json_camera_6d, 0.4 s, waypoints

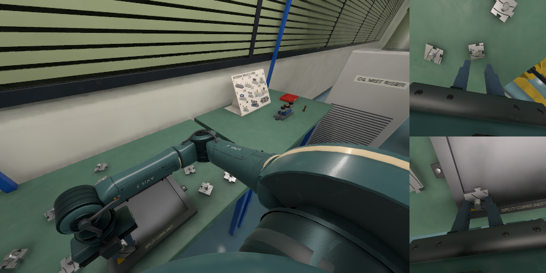R -220 297 366, 1 81 58, 75 -40 53, 28. L -519 253 309, 1 81 59, -34 56 -76, 28. Base. Camera 496, 0 -81 -59
{"right": {"position": [-0.220, 0.297, 0.366], "rotation": [-0.664, -0.427, 0.613, 0.747, -0.396, 0.534], "gripper": 0.028}, "left": {"position": [-0.519, 0.253, 0.309], "rotation": [0.939, 0.199, -0.280, -0.343, 0.556, -0.757], "gripper": 0.028}, "base": [0.000, 0.000, 0.000]}

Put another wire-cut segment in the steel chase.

{"right": {"position": [-0.216, 0.272, 0.354], "rotation": [-0.678, -0.420, 0.603, 0.735, -0.403, 0.545], "gripper": 0.028}, "left": {"position": [-0.518, 0.284, 0.332], "rotation": [0.939, 0.199, -0.280, -0.343, 0.556, -0.757], "gripper": 0.028}, "base": [0.000, 0.000, 0.000]}
